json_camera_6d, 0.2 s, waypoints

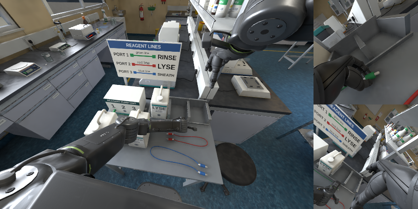R 178 -95 350, 0 66 75, 20 -74 65, 81, tips 13 -10 103, 18 89 104, 3 90 105, -11 90 102, -24 88 86. L 188 156 762, 16 65 74, -14 76 -63, 10, tips 13 -28 104, 20 -51 105, 4 -50 104, -8 -35 48, -18 -35 43. Base. Camera 688, 0 -66 -75
{"right": {"position": [0.178, -0.095, 0.350], "rotation": [-0.980, -0.150, 0.133, 0.201, -0.735, 0.648], "gripper": 0.081, "thumb": [0.013, -0.010, 0.103], "index": [0.018, 0.089, 0.104], "middle": [0.003, 0.090, 0.105], "ring": [-0.011, 0.090, 0.102], "little": [-0.024, 0.088, 0.086]}, "left": {"position": [0.188, 0.156, 0.762], "rotation": [0.977, 0.006, -0.213, -0.143, 0.760, -0.634], "gripper": 0.010, "thumb": [0.013, -0.028, 0.104], "index": [0.020, -0.051, 0.105], "middle": [0.004, -0.050, 0.104], "ring": [-0.008, -0.035, 0.048], "little": [-0.018, -0.035, 0.043]}, "base": [0.000, 0.000, 0.000]}

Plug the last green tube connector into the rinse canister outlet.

{"right": {"position": [0.178, -0.095, 0.350], "rotation": [-0.980, -0.149, 0.134, 0.201, -0.736, 0.647], "gripper": 0.081, "thumb": [0.013, -0.010, 0.103], "index": [0.018, 0.089, 0.104], "middle": [0.003, 0.090, 0.105], "ring": [-0.011, 0.090, 0.102], "little": [-0.024, 0.088, 0.086]}, "left": {"position": [0.187, 0.158, 0.763], "rotation": [0.979, 0.014, -0.203, -0.143, 0.759, -0.636], "gripper": 0.000, "thumb": [0.016, -0.048, 0.097], "index": [0.018, -0.040, 0.101], "middle": [0.004, -0.042, 0.101], "ring": [-0.008, -0.034, 0.049], "little": [-0.018, -0.035, 0.043]}, "base": [0.000, 0.000, -0.001]}
